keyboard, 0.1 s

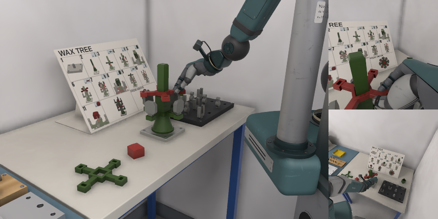R 42 270 947, -63 77 -7, -12 0 99, 2, tips 15 34 124, 16 59 126, 7 44 65. Base. Camera 1220, 0 34 94, 100 -1 0

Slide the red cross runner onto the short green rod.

> f1 x2
